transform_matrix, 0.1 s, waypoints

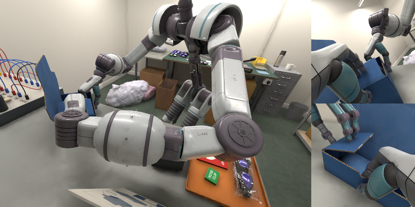R 609 -39 48, -2 26 -96, 99 11 1, 0, tips 22 48 153, 27 66 154, 5 63 153. L 675 87 107, 0 -62 -79, 1 79 -62, 51, tips 21 -23 153, 30 -94 155, 6 -94 154. Base. Camera 668 677 491, -46 -72 -51, -87 49 9
right matrix: -0.109 0.994 -0.024 0.609 0.958 0.111 0.263 -0.039 0.264 0.006 -0.965 0.048; gripper: 0.000; thumb: 0.022 0.048 0.153; index: 0.027 0.066 0.154; middle: 0.005 0.063 0.153
left matrix: -1.000 0.006 -0.005 0.675 0.008 0.786 -0.618 0.087 0.000 -0.618 -0.787 0.107; gripper: 0.051; thumb: 0.021 -0.023 0.153; index: 0.030 -0.094 0.155; middle: 0.006 -0.094 0.154
base: 0.000 0.000 0.000

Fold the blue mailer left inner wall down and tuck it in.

right matrix: -0.100 0.995 -0.016 0.608 0.960 0.101 0.262 -0.039 0.262 0.011 -0.965 0.049; thumb: 0.025 0.077 0.141; index: 0.029 0.048 0.146; middle: 0.007 0.054 0.147
left matrix: -1.000 0.010 -0.008 0.677 0.013 0.787 -0.617 0.085 0.000 -0.617 -0.787 0.098; gripper: 0.050; thumb: 0.021 -0.022 0.153; index: 0.030 -0.093 0.155; middle: 0.006 -0.093 0.154
